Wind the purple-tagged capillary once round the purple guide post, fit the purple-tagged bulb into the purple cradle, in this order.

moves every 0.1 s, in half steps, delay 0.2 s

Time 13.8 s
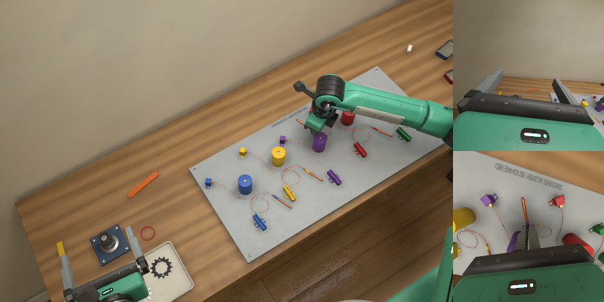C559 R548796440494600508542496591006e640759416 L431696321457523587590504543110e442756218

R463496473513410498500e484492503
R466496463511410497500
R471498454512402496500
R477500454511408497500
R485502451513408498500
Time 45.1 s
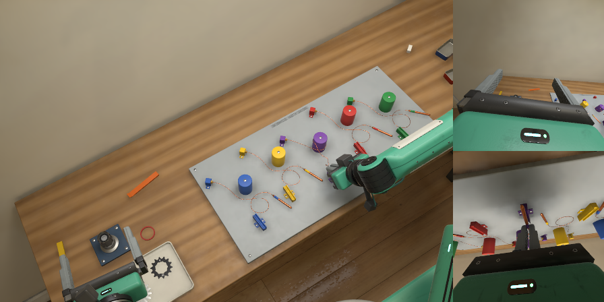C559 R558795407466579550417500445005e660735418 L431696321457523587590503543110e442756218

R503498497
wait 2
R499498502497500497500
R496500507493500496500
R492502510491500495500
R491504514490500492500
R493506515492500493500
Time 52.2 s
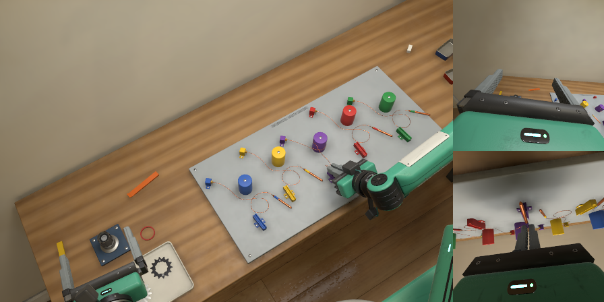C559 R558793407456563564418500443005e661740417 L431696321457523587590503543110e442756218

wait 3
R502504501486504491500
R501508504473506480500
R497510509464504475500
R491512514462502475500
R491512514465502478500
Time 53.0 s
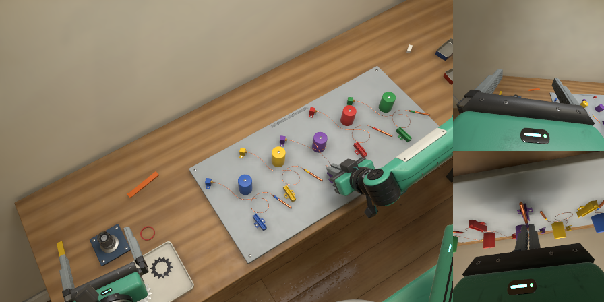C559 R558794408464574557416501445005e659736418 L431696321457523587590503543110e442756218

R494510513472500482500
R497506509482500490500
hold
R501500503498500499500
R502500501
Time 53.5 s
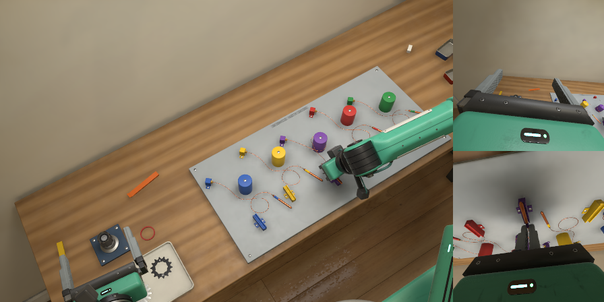C559 R555797411477590536416500446005e656733419 L431696321457523587590503543110e442756218

hold
hold
hold
hold
R503502499503500503500
R501504498509500505500
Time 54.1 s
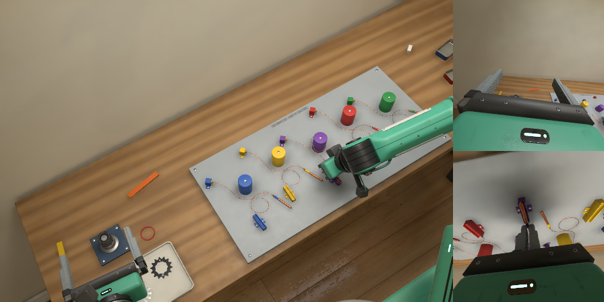C559 R555797411477590536416500446005e656733419 L431696321457523587590503543110e442756218

R503506499507500504500
R502506501
R502504501
R502504501
hold
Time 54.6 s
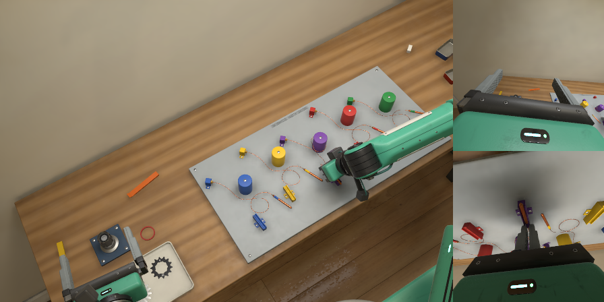C559 R555798411474588539416500446005e656734419 L431696321457523587590503543110e442756218

R503498499
hold
R500498500
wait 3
R502500501500500500510
R502500501500500500509
hold
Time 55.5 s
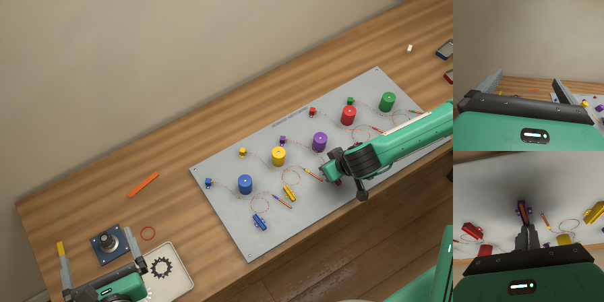C559 R555798411475588539416500446005e656734419 L431696321457523587590503543110e442756218

R503498499
hold
hold
hold
hold
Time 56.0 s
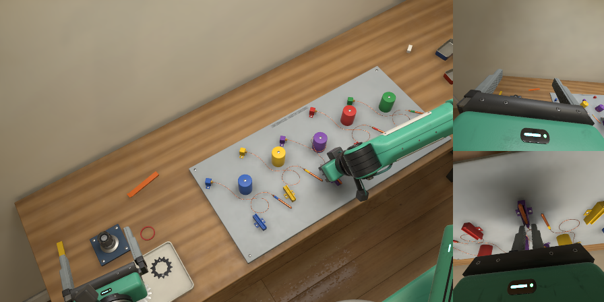C559 R555798411475588539416500446014e656734419 L431696321457523587590503543110e442756218

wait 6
R503498499500500500503
hold
R500488500501500503500
R500476500505498504500
R503456499512494508500
R506440494520486515523
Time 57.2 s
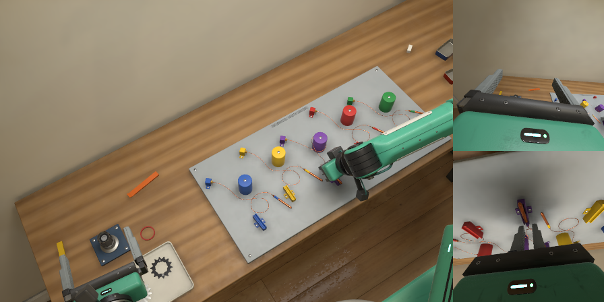C559 R555796411473587541416500445017e657733419 L431696321457523587590503543110e442756218

R512430489525472521500
R520428485526458523500
R522438486521454520500
R521452488514460515500
R513474492506476508500
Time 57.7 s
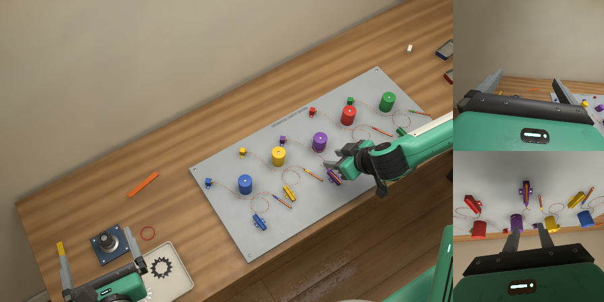C559 R558780408448572545434500425040e674729414 L431696321457523587590503543110e442756218

hold
hold
R500500500
hold
R503498499
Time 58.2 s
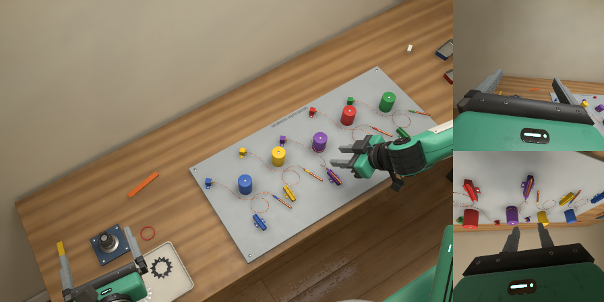C559 R559777408441569541443500418040e681728411 L431696321457523587590503543110e442756218

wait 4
R504508493499502497460
R507520485497506495500
R509534480496508494500
R511542480496510494500
R509550484496512494500e473522510
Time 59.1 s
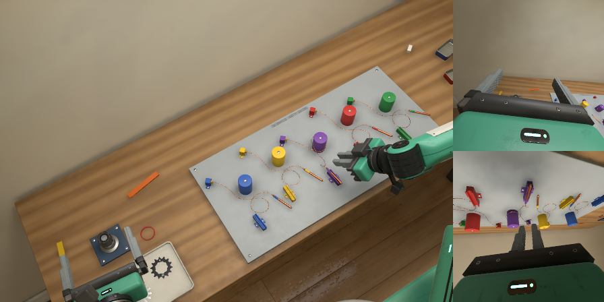C559 R560781405444572542440500420000e679730412 L431696321457523587590503543110e442756218

R508552488496512494500e472522509
R505550491496510494500e474524508
R504542493496508494500e478518508
R504524495
hold
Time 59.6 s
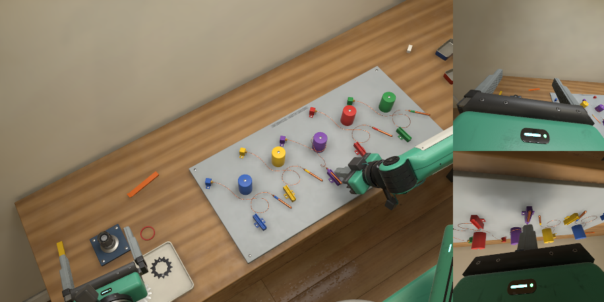C559 R562794402452576544433500426000e672735414 L431696321457523587590503543110e442756218

hold
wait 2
R500502500
R500504500
R501504498
R503502499
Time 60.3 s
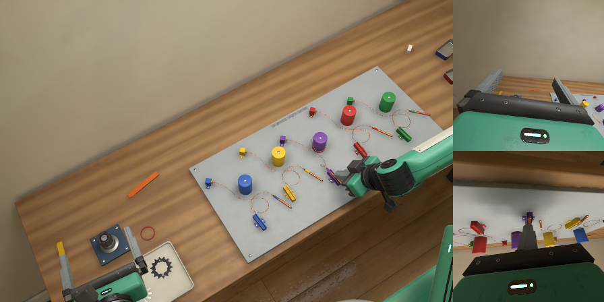C559 R562795402453577544432500426000e672736414 L431696321457523587590503543110e442756218

R503502499
R503502499
R503502499
R503502499
R503504499
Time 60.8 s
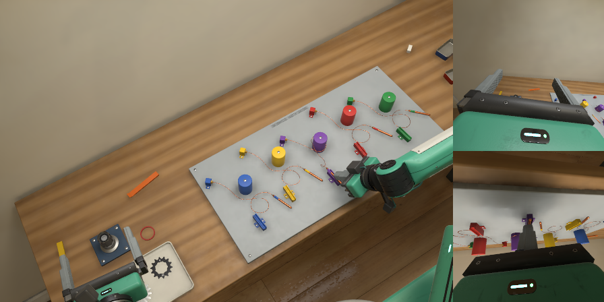C559 R562796402453577544432500426000e672737414 L431696321457523587590503543110e442756218

hold
R503498499
hold
hold
hold
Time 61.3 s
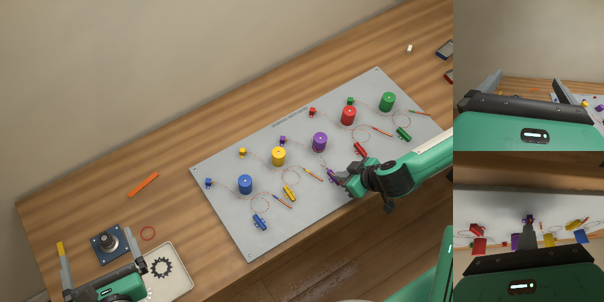C559 R562796402453577544432500426000e672737414 L431696321457523587590503543110e442756218

hold
hold
R500498500501502503500
hold
R503496499
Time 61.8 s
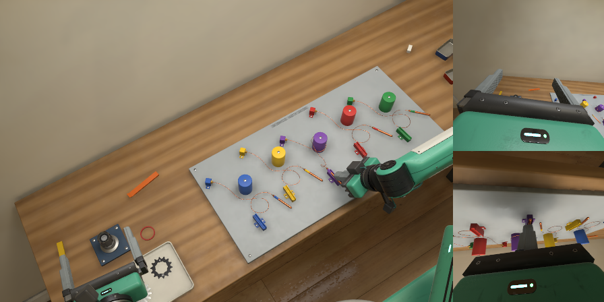C559 R562796402453577544432500427000e672737414 L431696321457523587590503543110e442756218

R503494499
R502494501
R502494501
R503490499
R503486499500500500540
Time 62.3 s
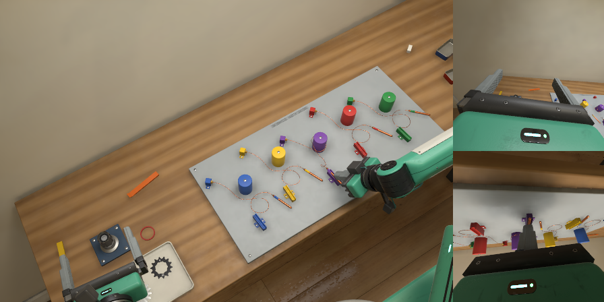C559 R562795402452576544432500427000e672737414 L431696321457523587590503543110e442756218

R500476500501496503500
R499464502503494503500
R499454504504492506500
R497448508504490508500
R496450513504488508500
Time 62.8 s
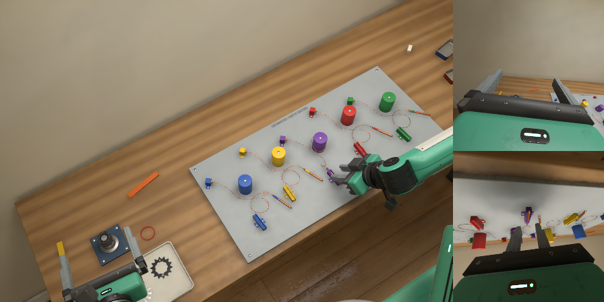C559 R562789403450575544434500425040e675733414 L431696321457523587590503543110e442756218

R494454517506488506500
R492462518506490506500
R494470517504492506500
R497482509
hold
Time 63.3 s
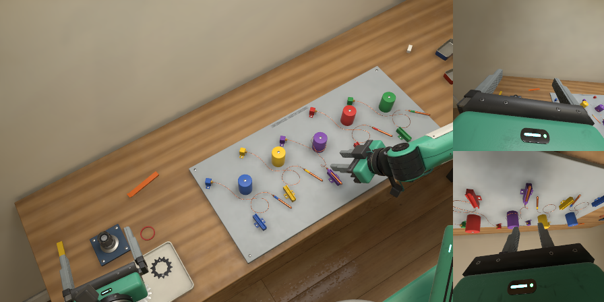C559 R560778407442569542441500419040e680729411 L431696321457523587590503543110e442756218

hold
hold
hold
hold
hold
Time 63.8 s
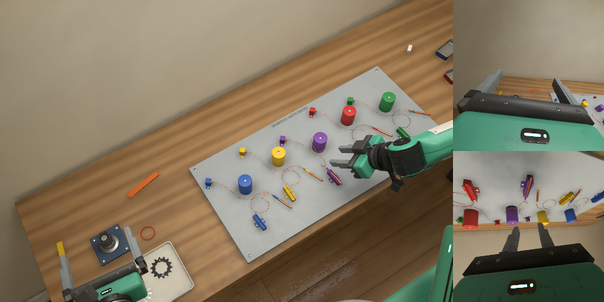C559 R559776408441569542442500418040e681728411 L431696321457523587590503543110e442756218

hold
hold
hold
hold
hold
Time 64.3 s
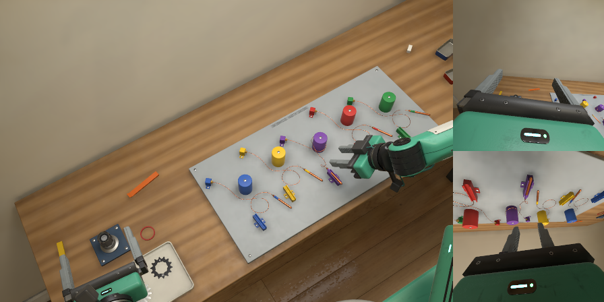C559 R559776408441569542442500418040e681728411 L431696321457523587590503543110e442756218

done
